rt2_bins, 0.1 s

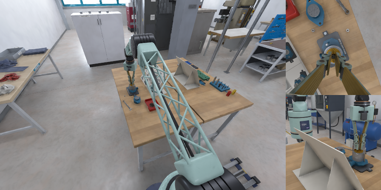R 1080 -48 134, 0 0 -100, 54 84 0, 12. Camera 59 182 858, 70 -25 -66, -34 -94 0

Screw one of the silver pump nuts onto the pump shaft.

0 128 128 128 128 128 97 243
